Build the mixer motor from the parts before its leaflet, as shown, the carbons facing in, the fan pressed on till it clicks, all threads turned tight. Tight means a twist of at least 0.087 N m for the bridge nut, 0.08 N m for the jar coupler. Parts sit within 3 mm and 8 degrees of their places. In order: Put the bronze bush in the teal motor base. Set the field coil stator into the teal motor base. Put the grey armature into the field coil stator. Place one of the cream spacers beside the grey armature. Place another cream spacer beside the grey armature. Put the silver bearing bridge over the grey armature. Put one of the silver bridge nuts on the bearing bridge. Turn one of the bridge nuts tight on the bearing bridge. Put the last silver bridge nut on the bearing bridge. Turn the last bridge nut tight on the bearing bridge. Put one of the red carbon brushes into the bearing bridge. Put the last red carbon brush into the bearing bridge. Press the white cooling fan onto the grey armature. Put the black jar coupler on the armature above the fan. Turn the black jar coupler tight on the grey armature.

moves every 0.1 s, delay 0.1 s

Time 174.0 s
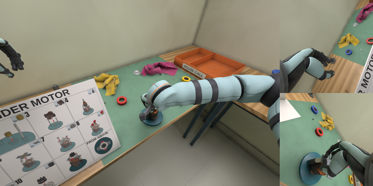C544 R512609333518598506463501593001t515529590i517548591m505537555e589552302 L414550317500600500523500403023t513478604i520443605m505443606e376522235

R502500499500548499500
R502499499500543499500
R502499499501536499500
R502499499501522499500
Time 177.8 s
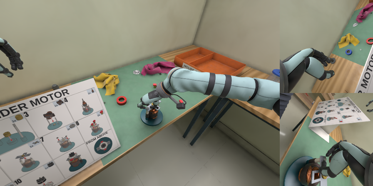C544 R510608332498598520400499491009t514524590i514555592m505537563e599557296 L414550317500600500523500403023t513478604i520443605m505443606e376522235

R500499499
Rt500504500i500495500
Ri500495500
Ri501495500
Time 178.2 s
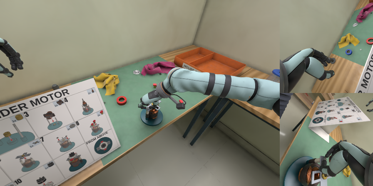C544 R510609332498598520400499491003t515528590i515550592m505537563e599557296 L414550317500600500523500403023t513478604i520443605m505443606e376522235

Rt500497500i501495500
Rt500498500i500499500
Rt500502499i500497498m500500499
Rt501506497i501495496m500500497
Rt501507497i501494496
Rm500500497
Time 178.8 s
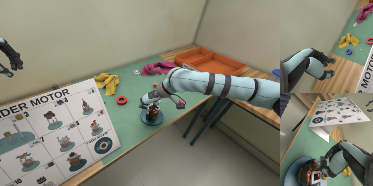C544 R510608332498598520400499491001t515528590i516547591m505537562e599557296 L414550317500600500523500403023t513478604i520443605m505443606e376522235

Rt501507498i502492496m500500497
R501499499
R501500498i501492496m500500497
hold
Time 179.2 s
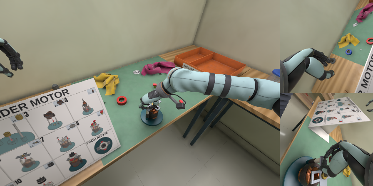C544 R510608333498598520400499491001t515529590i517547592m505537558e599557296 L414550317500600500523500403023t513478604i520443605m505443606e376522235

hold
Rm500500498
hold
R501500500500507500500
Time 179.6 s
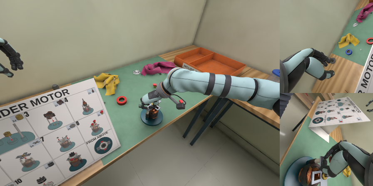C544 R510608332498598520400499491001t514528590i515547592m505537556e599558296 L414550317500600500523500403023t513478604i520443605m505443606e376522235

R501500500500520500500m500501498
R502501500500530499500
R502501499500536500500
R502501499500539500500
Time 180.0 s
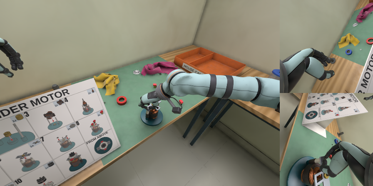C544 R510609333504598519402500518001t514529590i515547592m505538553e600554296 L414550317500600500523500403023t513478604i520443605m505443606e376522235

R502501499500542500500
R502501500500544500500
R502501500500545500500
R503501499501546500500
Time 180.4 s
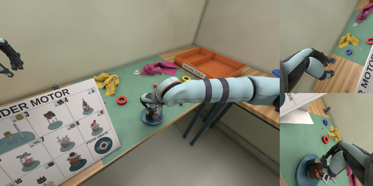C544 R511609333515598513431501573001t515529590i515547592m505538553e594552299 L414550317500600500523500403023t513478604i520443605m505443606e376522235

R502501499501545500500
R502501499501543500500
R502500499500541499500
R502500499500538499500
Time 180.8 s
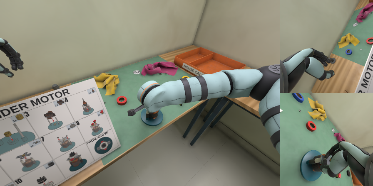C544 R512609332519598500500500600001t515528590i515547592m505538553e575546306 L414550317500600500523500403023t513478604i520443605m505443606e376522235

R502500499501534499500
R502500499501525499500
R501500499500512500500
hold
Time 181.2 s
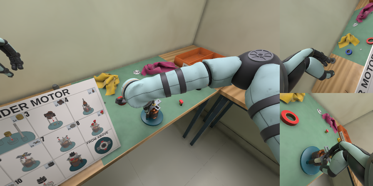C544 R512609332518598492542500591001t515528590i515547592m505538553e565540306 L414550317500600500523500403023t513478604i520443605m505443606e376522235

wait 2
Rt501503499i501496498
Rt500499500i500499500
Ri500501500
Rt500498500i500502500
Rt500498500i500503500
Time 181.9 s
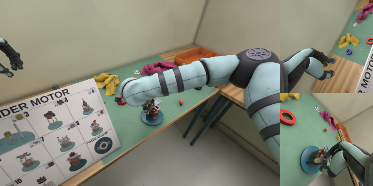C544 R512609332518598492543500590002t514527590i516547591m505538553e565540306 L414550317500600500523500403023t513478604i520443605m505443606e376522235

Rt500497500i499504500
Rt500495501i499509501m500499503
Rt500497501i498510501m500500505
Rt500499501i499509501m500500505
Ri499506501m500500505
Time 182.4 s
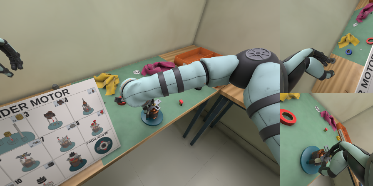C544 R512609332518598492543500590011t514523590i515555591m505537556e565540306 L414550317500600500523500403023t513478604i520443605m505443606e376522235

Rm500499504
R502499500m500499504
R502498500
Ri499501501m500500503
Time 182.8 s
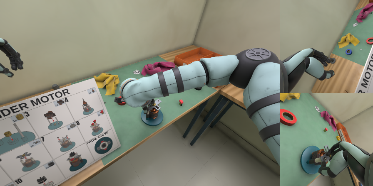C544 R512609332518598492543500590011t514523591i514558591m506536561e565540306 L414550317500600500523500403023t513478604i520443605m505443606e376522235

R502499500500491500500i500499501m499501503
R502499500500476500500
R502499500500463500500i500498500m500502503
R501499499500456501500i500498500m500501500
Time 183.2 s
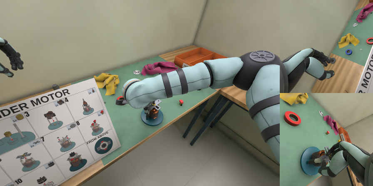C544 R512608332519598495527500596011t514523591i514558592m505536563e569542306 L414550317500600500523500403023t513478604i520443605m505443606e376522235

R500499499500451501500m500500499
R500498499500448500500i500498500
R500498499500446500500e542513482
R500499499500445501500
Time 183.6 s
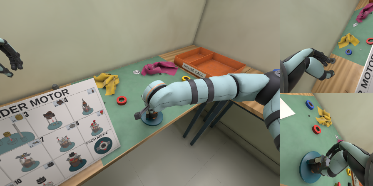C544 R511608332519598508456501590010t514523591i514556592m505536563e588553302 L414550317500600500523500403023t513478604i520443605m505443606e376522235

R500499499500447502500
R501499499500450502500
R500498500500453502500
R499498500500458502500i500499499
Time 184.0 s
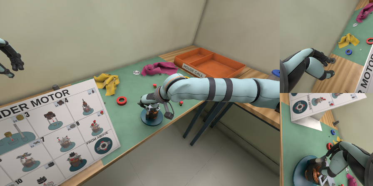C544 R511609333506598519402501522010t514523591i514556593m505536563e599555296 L414550317500600500523500403023t513478604i520443605m505443606e375522235

R500498499500469502500
R500498499500485501500
hold
hold
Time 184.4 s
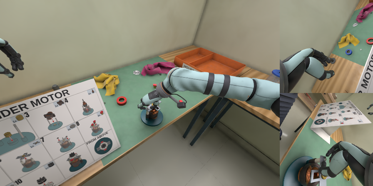C544 R510609333497598520401500485010t514523591i514556592m505536563e599558296 L414550317500600500523500403023t513478604i520443605m505443606e376522235

R501499499500516500500
R501499499500530499500
R501499498500534500500
R501499498500532501500
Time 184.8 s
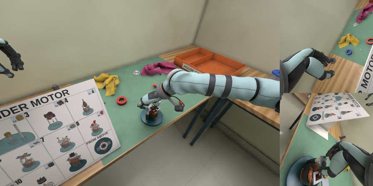C544 R511609333502598520400501507010t514524591i514555591m505536563e599555296 L414550317500600500523500403023t513478604i520443605m505443606e375522235

R501498498500520501500
hold
hold
hold
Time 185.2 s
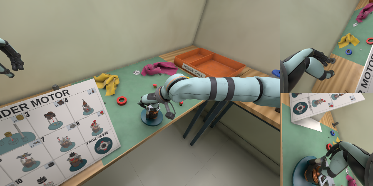C544 R511609332507598518407500538010t514523591i514555591m505536563e599553296 L414551317500600500523500403023t513478604i520443605m505443606e376522235

Rt500502500i500497500
R500499499t501504500i501495500
hold
Rt500503500i500495500
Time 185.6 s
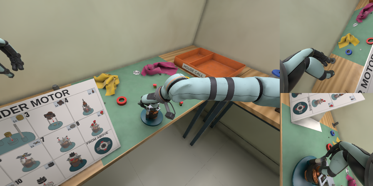C544 R511609332507598518407500537005t515526591i515552592m505536563e599553296 L414550317500600500523500403023t513478604i520443605m505443606e376522235

Ri500495500
Rt500502499
Ri501495500
Rt500500499i500499499
Rt500502499i501496498m500500498
Rt500505497i501494496m500500497
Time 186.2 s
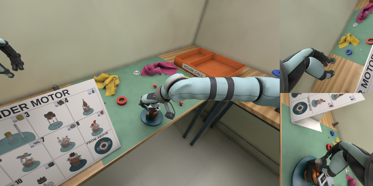C544 R511609332507598518407500537002t515528590i515548592m505536563e599553296 L414551317500600500523500403023t513478604i520443605m505443606e376522235

Rt500506497i501493496
Rt501507497i502492496m500500497
R501500499i502492496
Rm500500497
Ri500492496
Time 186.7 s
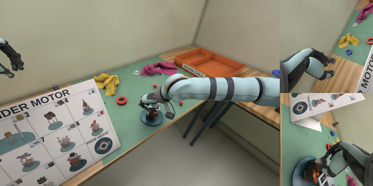C544 R511609333507598518407500537001t515528590i517548592m505536558e599553296 L414550317500600500523500403023t513478604i520443605m505443606e376522235

hold
R501500499500503500500m500500497
R502500499500515499500
R502500500500529500500
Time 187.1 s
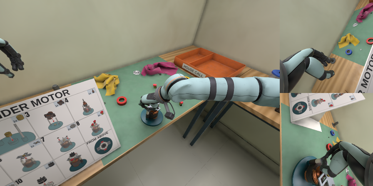C544 R511609333507598518408500539001t514528590i515548592m505536556e599553296 L414551317500600500523500403023t513478604i520443605m505443606e376522235

R502500500500539500500m500501498
R502500500500544500500
R502500500501546500500
R502500499501548500500
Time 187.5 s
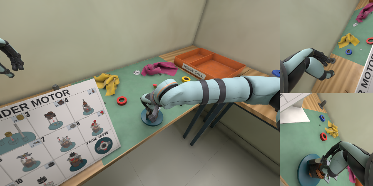C544 R512609333516598511441501581001t514528590i515547591m505537553e592552300 L414551317500600500523500403023t513478604i520443605m505443606e376522235

R502500499500547499500
R502500499500545499500
R501500499501541499500
R501500499501535499500
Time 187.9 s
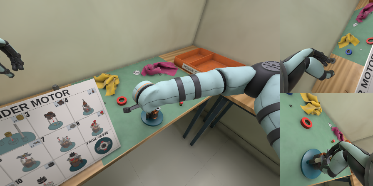C544 R512609332519598496516500599001t514528590i516547591m505537553e571544306 L414551317500600500523500403023t513478604i520443605m505443606e376522235

R501500499500521500500
R501499499500508500500
hold
hold
